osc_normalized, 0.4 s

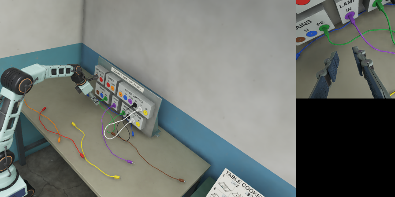R 638 104 127, 51 -10 -85, -19 -98 0, 35. Base. Camera -176 -845 1072, 68 47 -57, 66 -72 20

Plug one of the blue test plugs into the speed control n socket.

[0.205, 0.550, -0.064, -0.046, -0.137, -0.241, 0.49, 0.000, 0.000, 0.000]
